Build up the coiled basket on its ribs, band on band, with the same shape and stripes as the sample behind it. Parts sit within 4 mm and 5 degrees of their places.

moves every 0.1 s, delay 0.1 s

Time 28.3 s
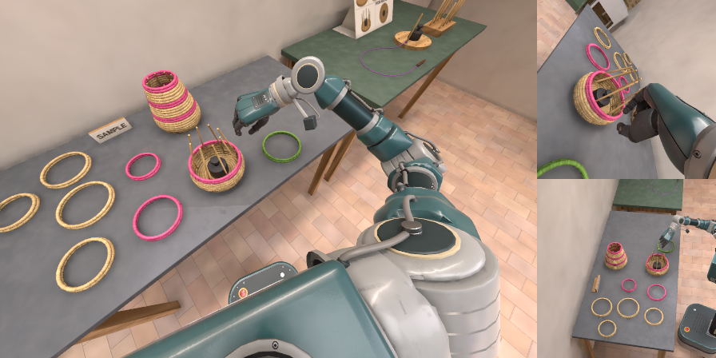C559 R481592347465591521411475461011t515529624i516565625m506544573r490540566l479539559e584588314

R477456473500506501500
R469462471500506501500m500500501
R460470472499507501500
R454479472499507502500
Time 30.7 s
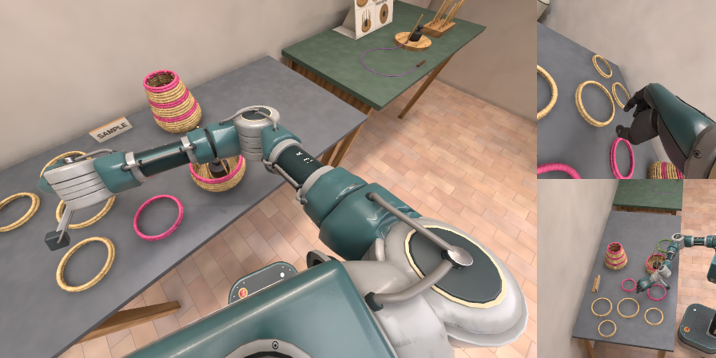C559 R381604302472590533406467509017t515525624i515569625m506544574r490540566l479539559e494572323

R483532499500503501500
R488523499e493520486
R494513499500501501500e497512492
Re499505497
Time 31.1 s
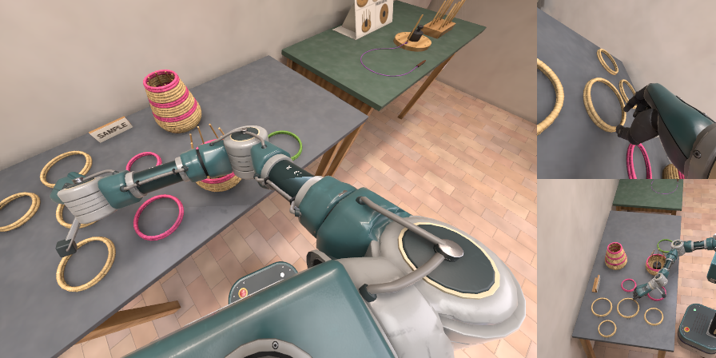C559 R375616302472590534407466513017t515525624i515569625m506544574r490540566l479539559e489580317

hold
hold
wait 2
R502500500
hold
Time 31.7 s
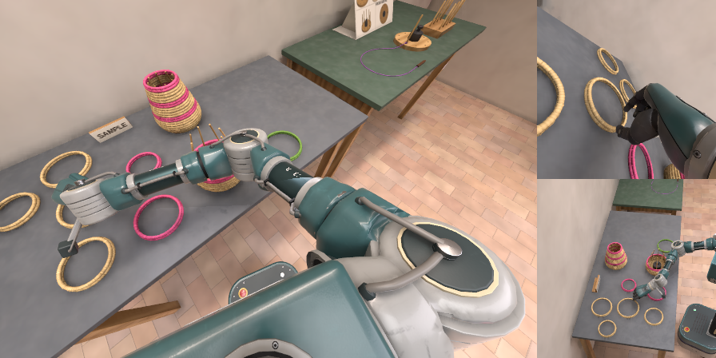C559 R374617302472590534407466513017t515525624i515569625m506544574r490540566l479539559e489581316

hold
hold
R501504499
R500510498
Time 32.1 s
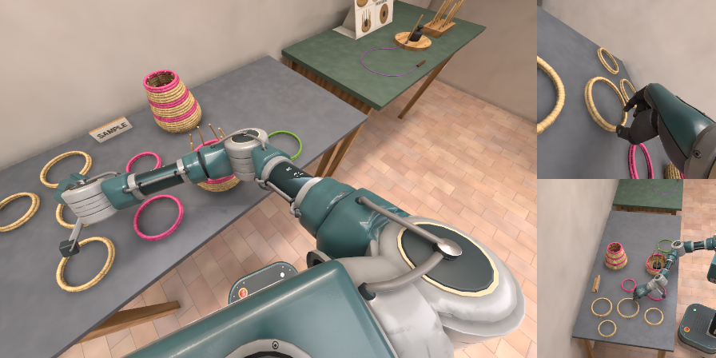C559 R375617303472590534407466513017t515525624i515569625m506544574r490540566l479539559e489582316

R500516498
R499518498t500503500
R499517499t500504500i500497500
R500513499t500505500i500494500
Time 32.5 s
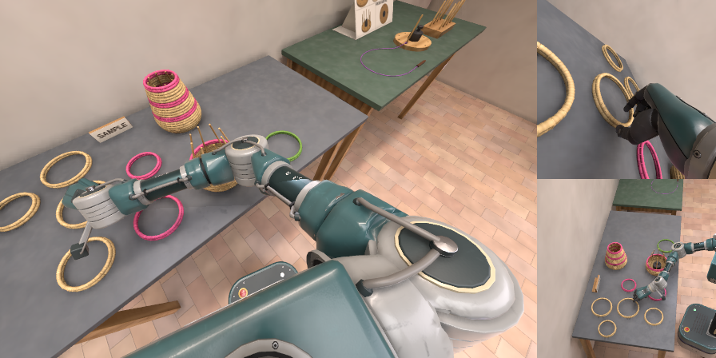C559 R374624302472590534407466513016t515526624i515569625m506544574r490540566l479539559e489585314

R502509498t500504500i500491501
R504506499t500504500i500497500
R504503499t500504500i500495500
R503502499t500504500i501494500
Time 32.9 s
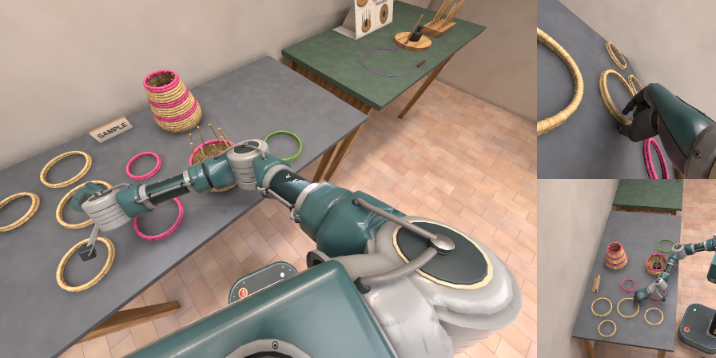C559 R375628302472590534407466513007t515531624i516562625m506544574r490540566l479539559e490588313

Rt500504500i500496500
Rt500504500i501494500
Rt500500499i500498499
Rt501504499i501493498m500500499r500500499l500500499
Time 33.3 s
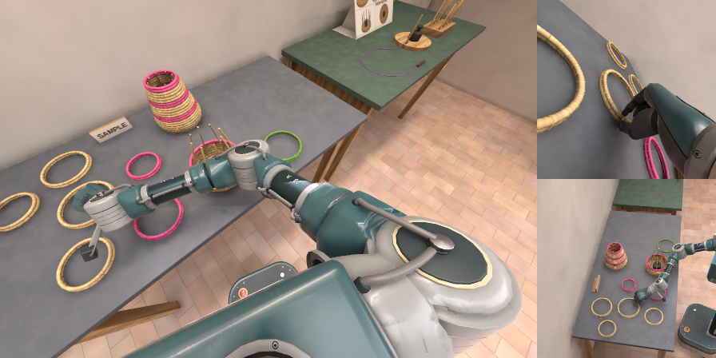C559 R375628302472590534407466513001t515535624i516558626m506544574r490540566l479539559e490588314

Rt501508497i501490496m500500497r500500497l501500497
Rt501509497i501490496
R501499499t501508498i501492498m500500497r500500497
R501490500t501505499i501497499m500500497r500500497l500500498
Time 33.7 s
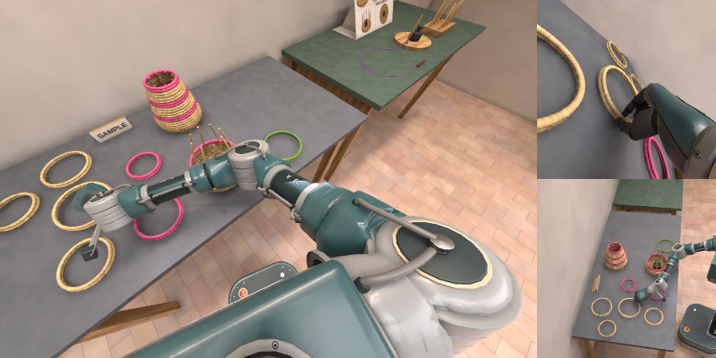C559 R375628302472590534407466513000t515535624i516555625m506544572r490540563l479539557e490588313

R502479500t501504499m500500497l500500498e499487507
R508467503500498500500i500497499m500500497r500501498l500501498
R516459507500496499500i500497499
R525454511500495499500i500496499
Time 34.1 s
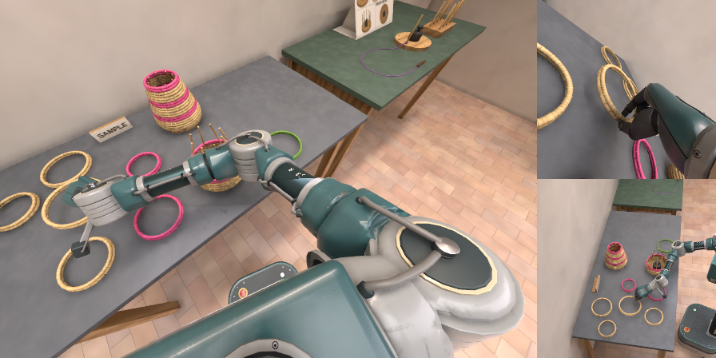C559 R378618303471590533407466511000t515535624i516557625m506544568r490540561l479540555e491584317

R530453512500494499500r500501499e528470527
R532454513500493499500t501505499i501495499m500500499e532467527
R532454513500492499500t501506498i501494498m500500498r499501498l500501499
R533454513499492499500t501508498i501493498m500500497l500501498
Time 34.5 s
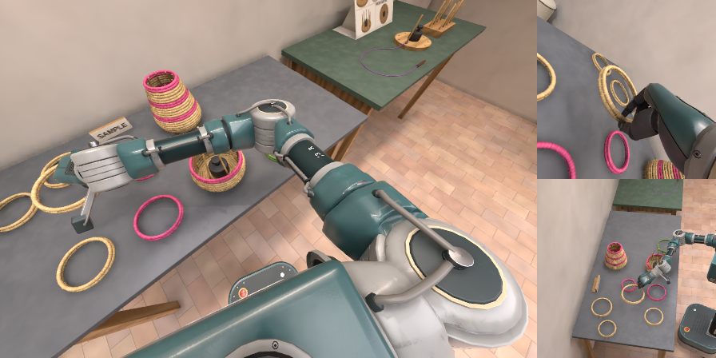C559 R390599308469590531406467502000t515535624i516556625m506544567r490541560l479540554e502571328

R533454513499492499500t501509497i501492497r500501498
R536457514500492499500t501510497i501492497m500501498r500501498l500501498
R539461516500492498500t502509497m500501498r500501498
R543468518500492498500t502510497i502491497
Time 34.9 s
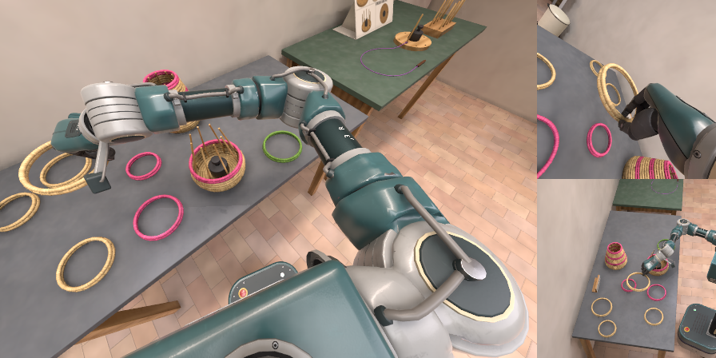C559 R405580314467590527406468491000t515536624i516555625m507545564r490542557l478542552e517559335

R546475519500492499500
R549484520500492499500
R551492521499492498500e557496498
R552498521499492498500
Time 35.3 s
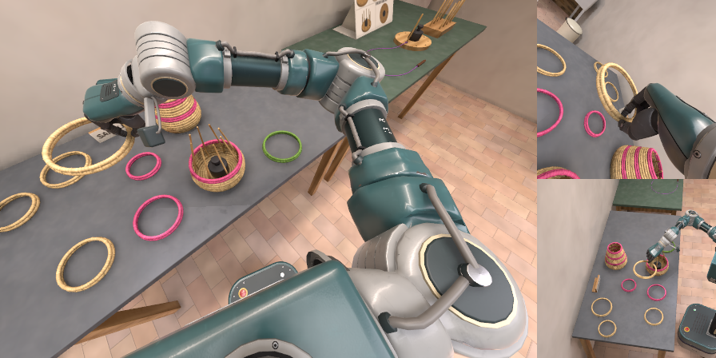C559 R425571323465591524407470479000t515536624i517555625m507545563r490543556l478542551e539553338

R551501521500493499500
R549504520500493499500
R547505520499494498500
R545507519499494498500
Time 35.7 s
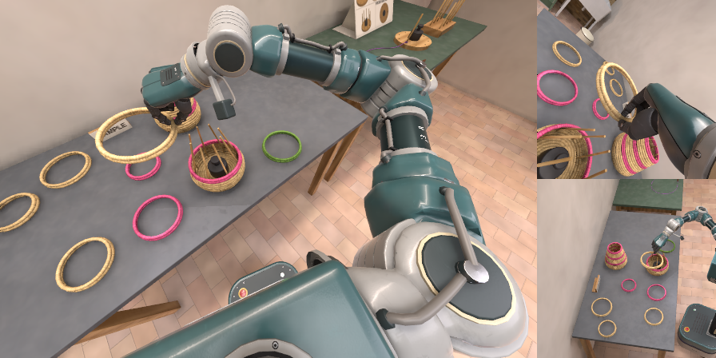C559 R446571332464591520409471470000t515536624i517555625m507545563r490543556l478542551e561554334

R544508519500494499500e539507482
R543509518500495499500
R540508516500495499500t502508498i500493498
R532507513500496499500t502507498i500494498
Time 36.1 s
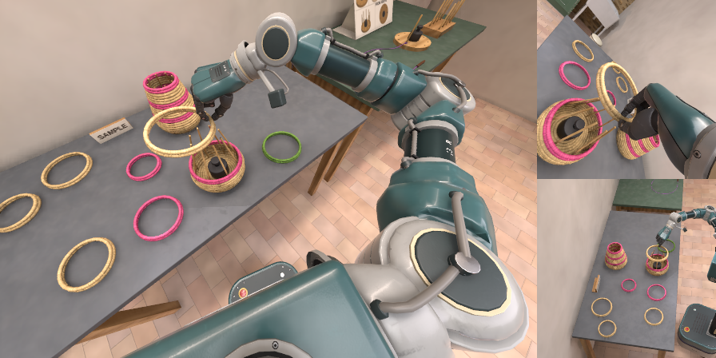C559 R464575341463591517412472463000t515536624i517556625m507545563r490543556l478542551e578558327

R523504509500497499500t502508498i501493498
R512503504t502507498i501493498
Rt501504499i500497499m500499501r500500501l501499501
Rm500499502r500500502l501499502
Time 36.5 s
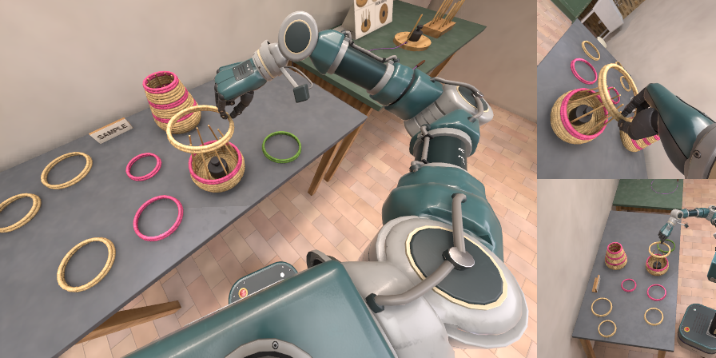C559 R473577345463592516413472459000t516536624i516556626m507545563r490543556l478542551e585560323

Rm500499503r500499502
Rr500499502l500499502
hold
R499499498
R498499498
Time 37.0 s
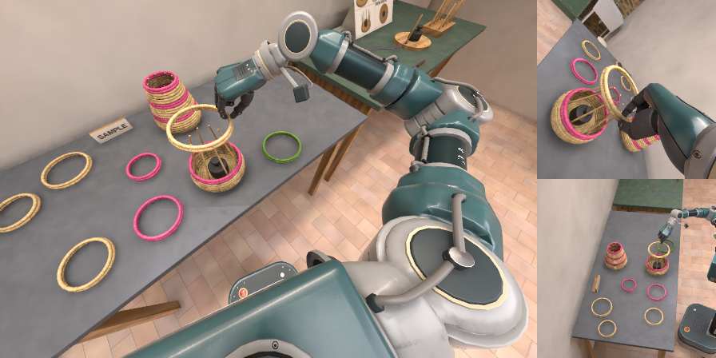C559 R473577345463592516413472459000t516536624i516557626m507544566r490541559l478540554e585560323

hold
hold
Ri501495498m500500501r500500501
hold
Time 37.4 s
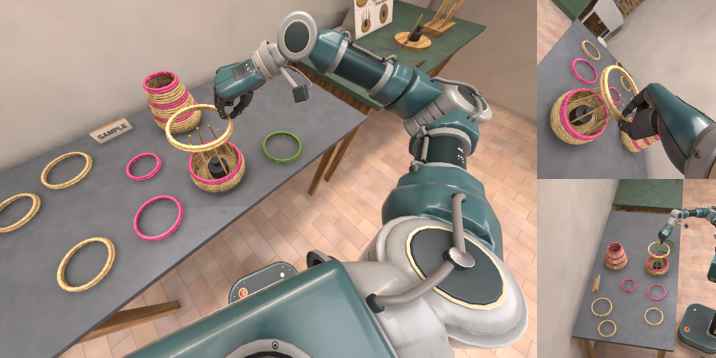C559 R473577345463592516413472459000t516536624i516557626m507544566r490541559l478540554e584560323

R499504499
R499512499500501499500
R499523499
R500534499500501500500
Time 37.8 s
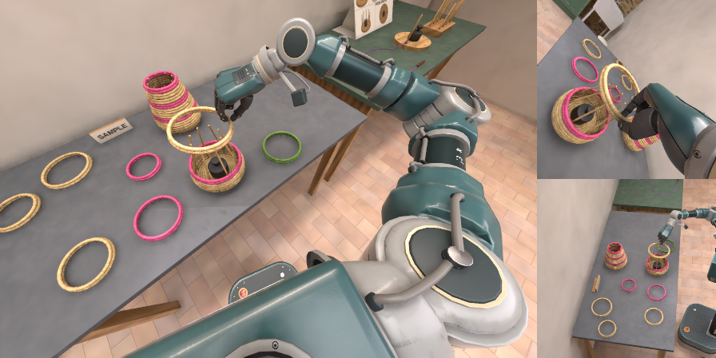C559 R472580345464592516412473460000t516535624i516556625m507544567r490541560l478540554e584561323

R500541499
R500544498e504512495
R500540498
R500531499
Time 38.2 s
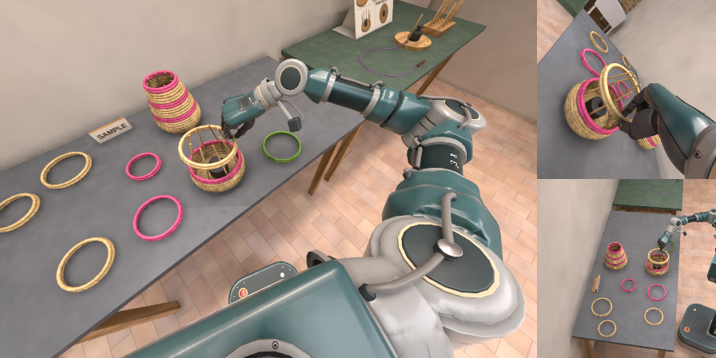C559 R472597345464592516412473461000t516535624i516556625m507544567r490541560l478540554e586566321

R500522498t500504499
R499515498
R499510498t500502500i500498500
R500506499t501500500i500501500
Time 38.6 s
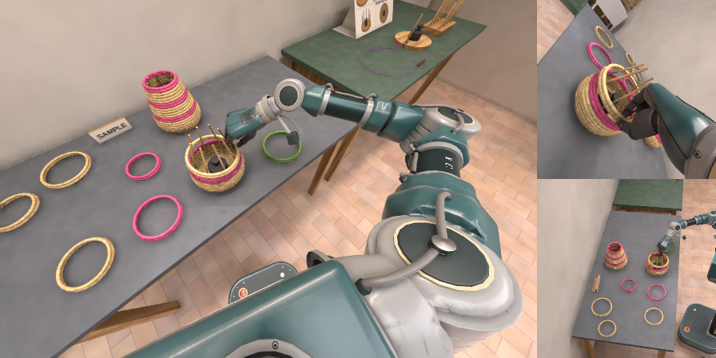C559 R472606345464592516412472461000t515535624i516556625m507544567r490541560l478540554e586569320

Rt501499500
R501500499t500498500i500501500
R501499499t500498500i500502500
Rt500497500i500503500
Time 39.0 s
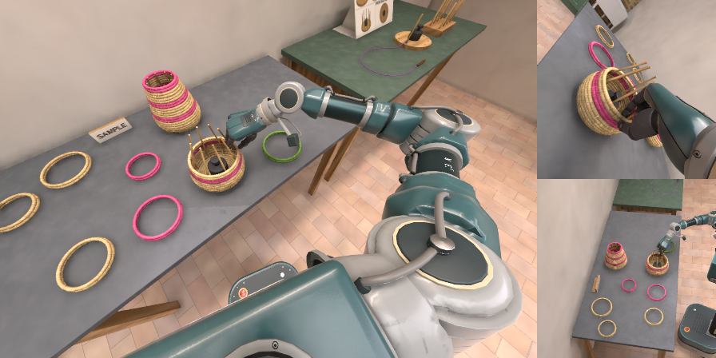C559 R473607345464592516412473461003t516534624i516558626m507544567r490541560l478540554e587570320

Ri499504499
hold
Rt500499500m500500502r500500502l500500502
R500496499t500499500i500502501r500499503l500499504
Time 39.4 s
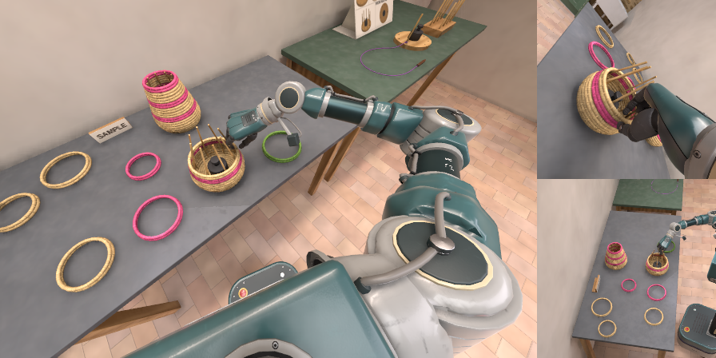C559 R473607345464592516412472461007t516531624i515562625m507544567r490541560l478540554e587570319

R500490500m500500502r500499504
R506485502m500500502r500499503l501499503
R514482505r500500502
R520477508m500500502r500500502
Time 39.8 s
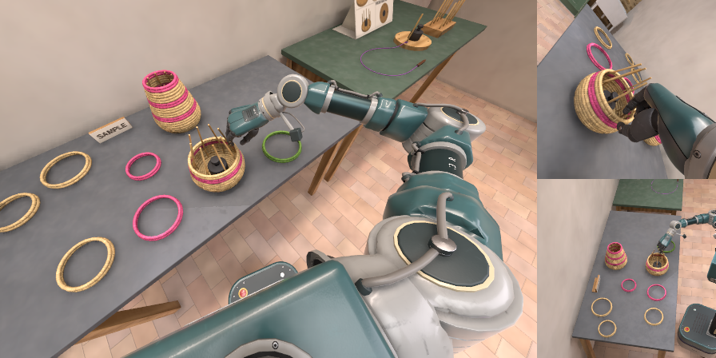C559 R475603346464592516412473461009t515530624i516564626m507544570r490540565l479539559e588569319

R523471509m499500502
R519463508t499495500i499505500m499500502
R510456505t499494500m500500502
R504452502t500495500m500500502e499483504
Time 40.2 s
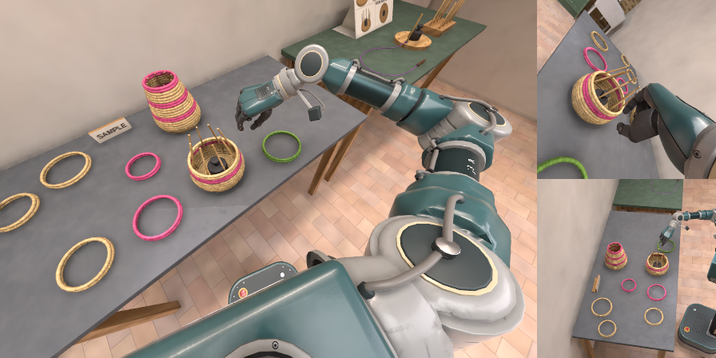C559 R483589350464592516412472461012t515528624i515566626m506544572r490540566l479539559e592564316

R502452500
R502457500
R501466500
R501478500
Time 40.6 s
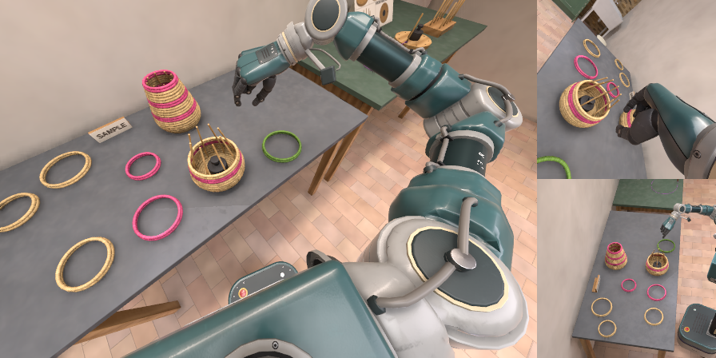C559 R485570351464592516412473461017t515525624i515569626m506544574r490540566l479539559e591558318

R500491499
hold
hold
B500503500
B498512500
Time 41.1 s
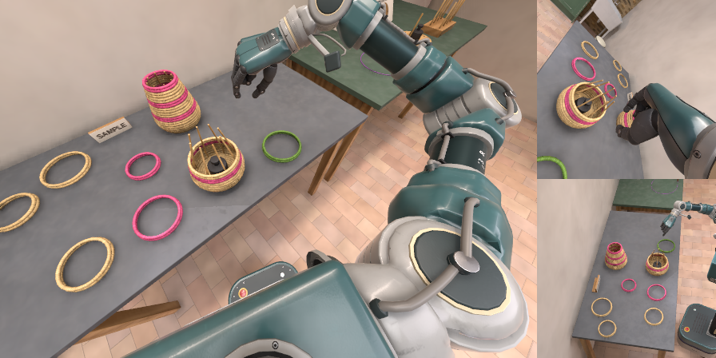C559 R485566351464592516412473461017t515525624i515569626m506544574r490540566l479539559e590556319

R498499498 B496526500
B494539500
B493550500
B492558501
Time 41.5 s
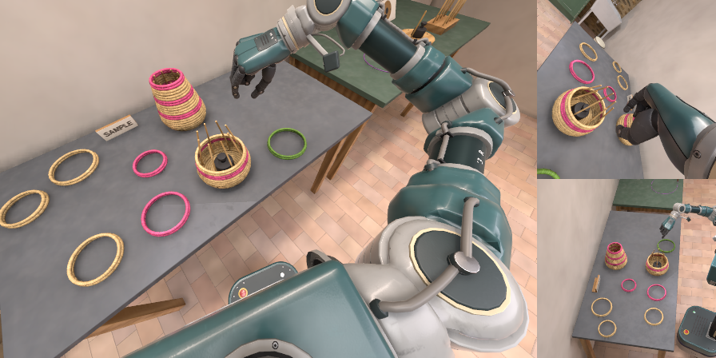C559 R484566350464592516412472461017t515525624i515569626m506544574r490540566l479539559e588556319

B491562501
B491563500
B491561500
B491557500
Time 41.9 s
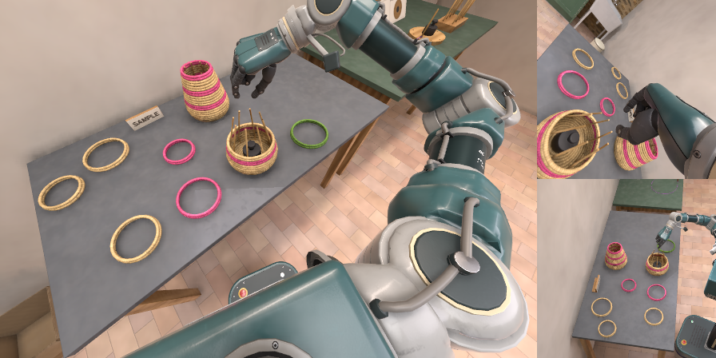C559 R485566351464592516412473460017t515525624i515569626m506544574r490540566l479539559e590556319

B492549500
B494539500
B497527500
B498514500
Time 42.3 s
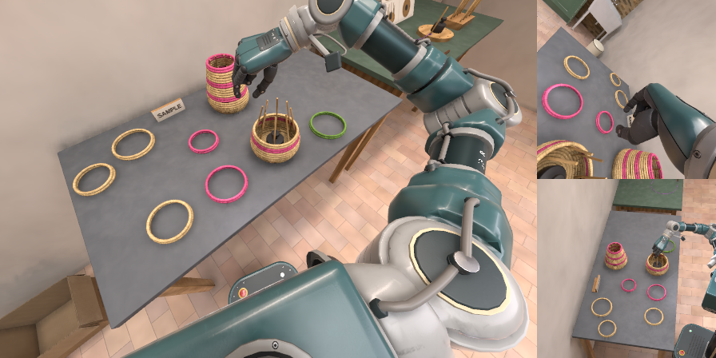C559 R486566351464592517412473461017t515525624i515569626m506544574r490540566l479539559e591556320

hold
hold
hold
hold
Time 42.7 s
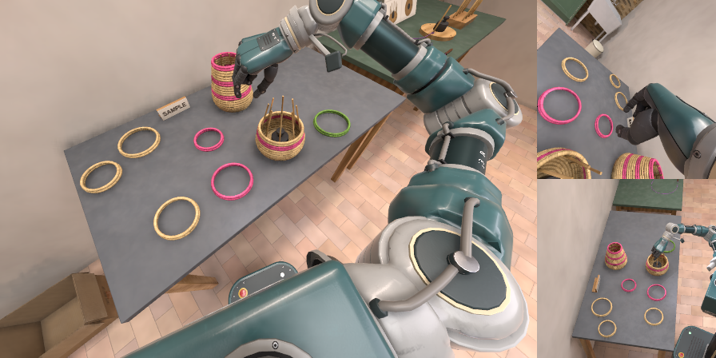C559 R486567351464592516412473461017t515525624i515569626m506544574r490540566l479539559e590556319

hold
hold
hold
hold
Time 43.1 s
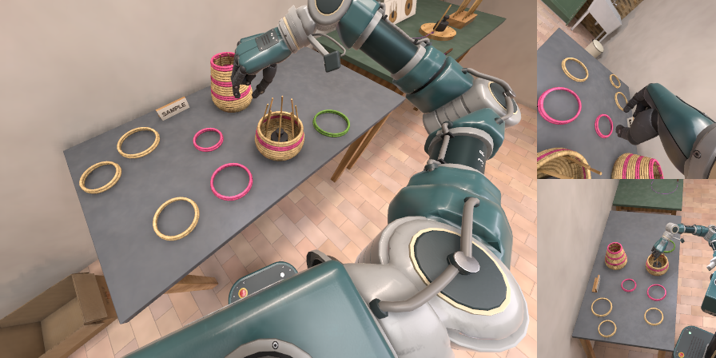C559 R485566351464592516412473460017t515525624i515569626m506544574r490540566l479539559e590556319

R492504500500501500500
R482509502500502500500
R470515504500504501500
R461519505500506501500
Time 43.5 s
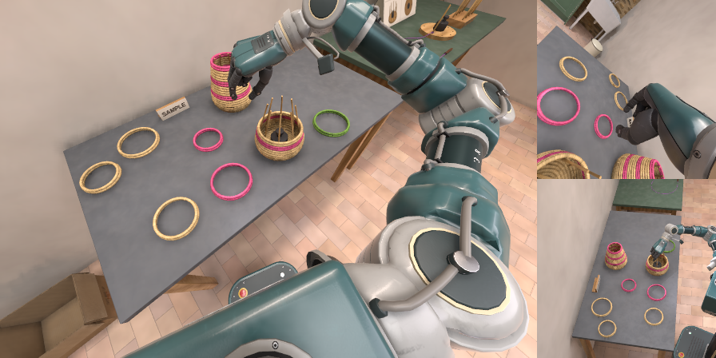C559 R482568352464592517412473462017t515525624i515569626m506544574r490540566l479539559e588557321

R455522506501507501500
R452523507501507501500e470507517
R451523508501507501500e469507516
R451522508501507502500e466508515
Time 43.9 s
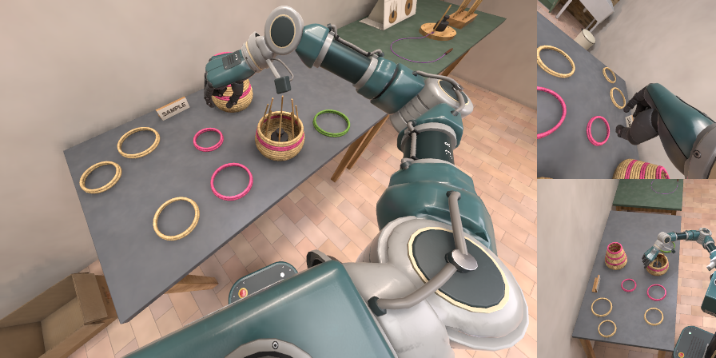C559 R464578354465592520409472470017t515525624i515569626m506544574r490540566l479539559e576560328

R451522508501507502500e463507514
R451521507501507501500
R451521507501507501500
R450521508501507502500
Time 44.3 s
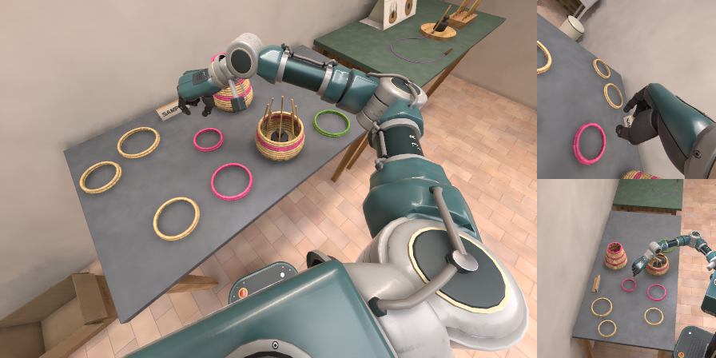C559 R443587358466591523407470479017t515525624i515569626m506544574r490540566l479539559e560563334

R450521508501508502500
R451521508501508502500
R451521508501507501500e453508501
R451522508501507501500e451508498
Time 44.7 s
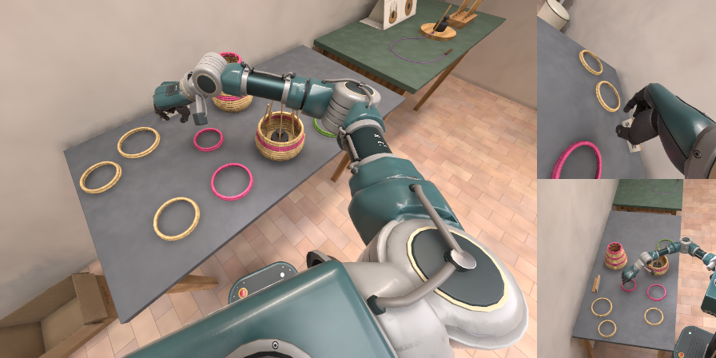C559 R422596362467590527406468489017t515525624i515569626m506544574r490540566l479539559e542567336

R451521508501507502500e451510494
R452522508501507502500e451511490
R456523508501507501500e451511487
R462525506501507501500e454510486
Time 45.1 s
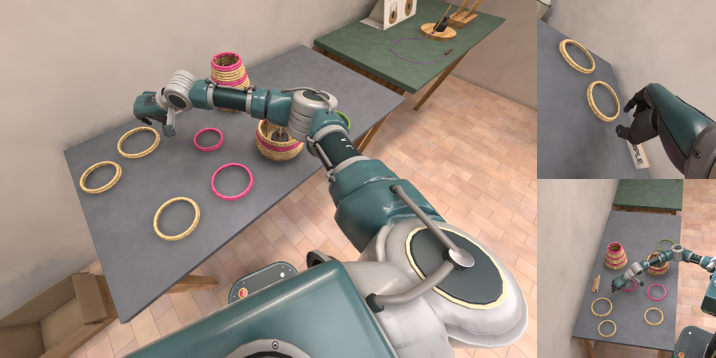C559 R402606366468590530406467499017t515525624i515569626m506544574r490540566l479539559e521571334

R476524503
R490520501501502501500
R499512501
hold
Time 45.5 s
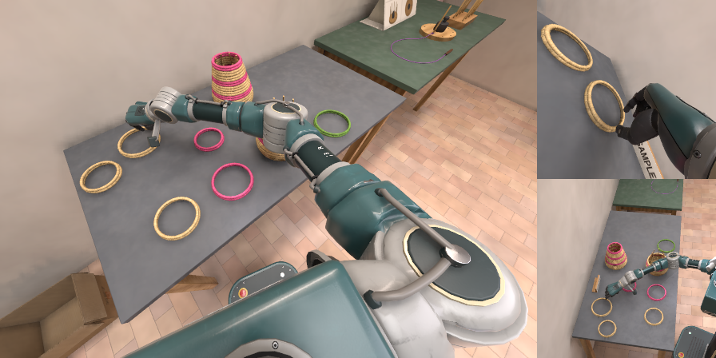C559 R391615367469590532406466504017t515525624i515569626m506544574r490540566l479539559e509575329

hold
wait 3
R501499498
hold
R501499499
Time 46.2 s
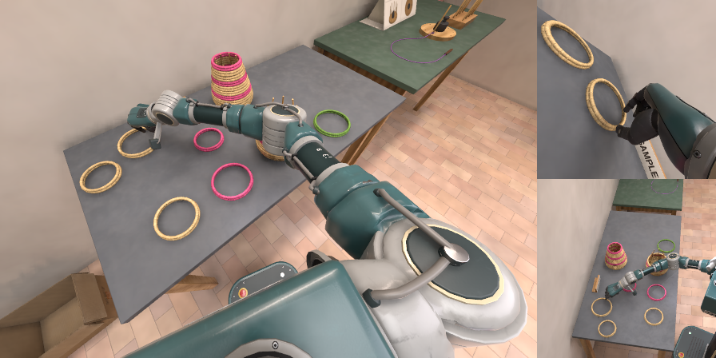C559 R391617368469589532406466505017t515525624i515569626m506544574r490540566l479539559e508575329

hold
hold
R499504497500501500500
R498510497
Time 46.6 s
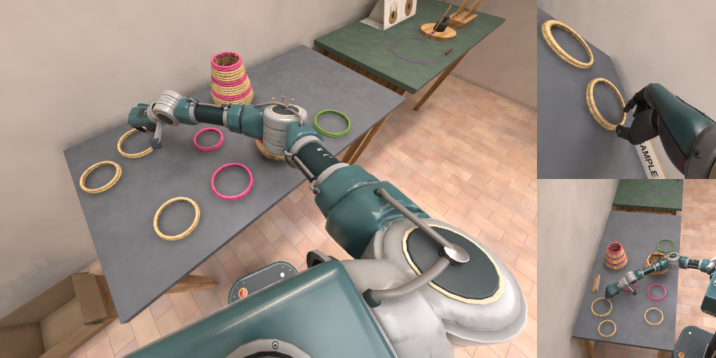C559 R391616368469589532406466505017t515525624i515569626m506544574r490540566l479539559e509575329

R497516497
R497518498t500503500i500497500
R498517498t500504500i501495499
R499513498t500508499i501491498m500500497r500500497l500501498
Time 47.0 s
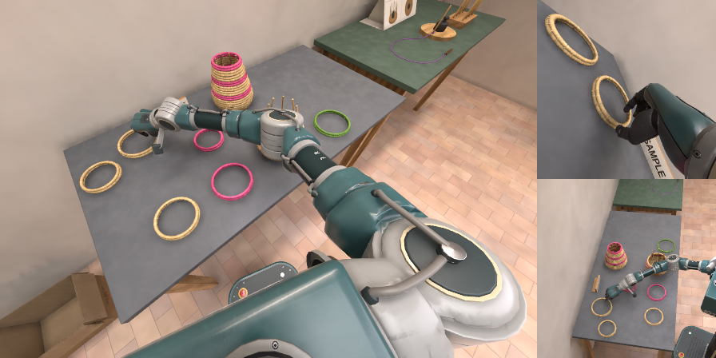C559 R390622368469589532406466505016t515525624i515568626m506544574r490540566l479539559e507578327

R501509498t499504500i500494500m500500501r499500500l500500501
R503506498t500504500m500500501r500500501l500500501
R504503498i500498501
R503502498t500503500i501495500
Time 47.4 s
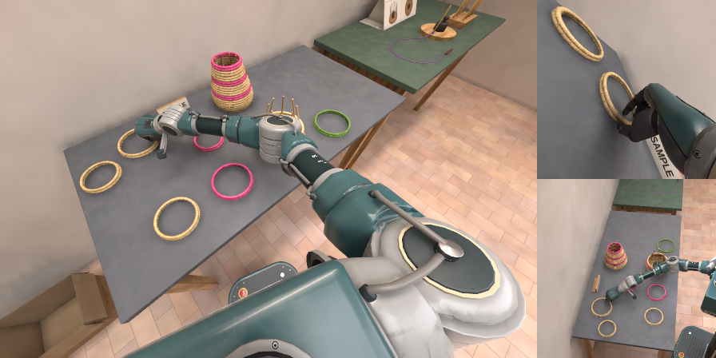C559 R391627367469589533406466505006t515531624i515561626m506544574r490540566l479539559e506581326

Rt500504500i501494500
Ri501494500
Rt500501500i500497499
Rt501505498i501493497m500500499r500500498l500500499
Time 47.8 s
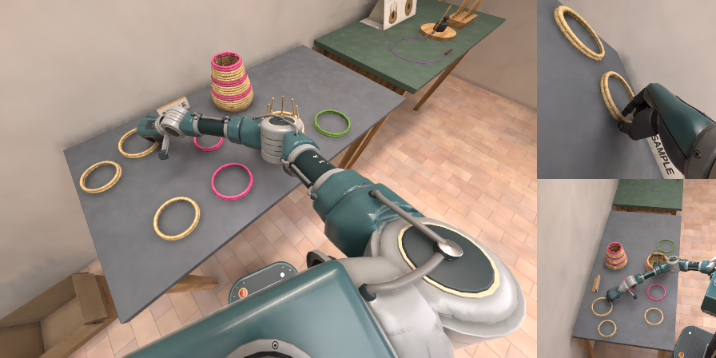C559 R391627367469589533406466505001t515534624i516557626m506544574r490540566l479539560e507581327

Rt501508497i501490496m500500497r500500497l501500497
hold
R500500498t501509498m500500497r500500497l501501497
Rm500500497r500500497l501500497
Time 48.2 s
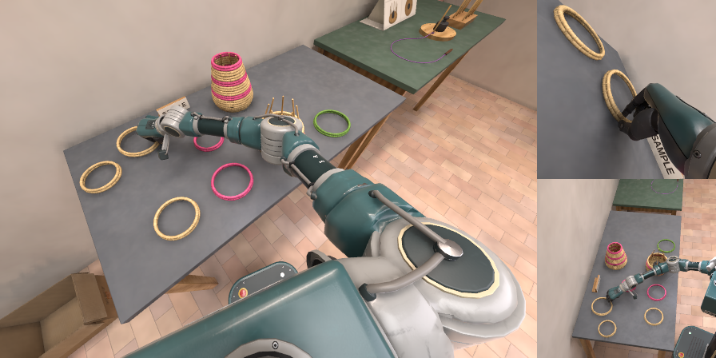C559 R391628367469589533406466506000t515535624i516555625m506544572r490540564l479539557e507581327

R500500498m500500497r500500497
Rm500500497r500500497l500500498
hold
Rt502508497m500500497r500501497l500500498
